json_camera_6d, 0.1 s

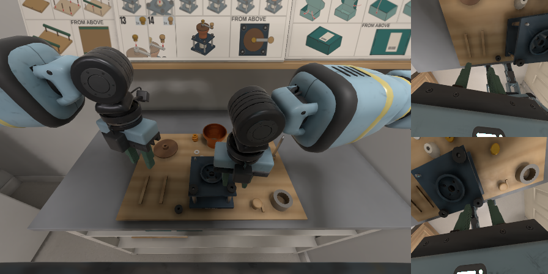R 75 113 374, 1 70 72, 99 8 -9, 37. L -159 59 368, -2 75 66, 94 25 -25, 37. Base. Head 0 46. Camera 1351, 0 -70 -72
{"right": {"position": [0.075, 0.113, 0.374], "rotation": [0.118, -0.712, 0.692, 0.993, 0.079, -0.087], "gripper": 0.037}, "left": {"position": [-0.159, 0.059, 0.368], "rotation": [0.347, -0.617, 0.706, 0.938, 0.245, -0.247], "gripper": 0.037}, "base": [0.000, 0.000, 0.000], "head": [0.001, 0.798]}

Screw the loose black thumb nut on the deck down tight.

{"right": {"position": [0.072, 0.119, 0.378], "rotation": [0.118, -0.711, 0.693, 0.993, 0.085, -0.082], "gripper": 0.038}, "left": {"position": [-0.214, 0.053, 0.376], "rotation": [0.437, -0.619, 0.653, 0.900, 0.314, -0.304], "gripper": 0.037}, "base": [0.000, 0.000, 0.000], "head": [0.001, 0.796]}
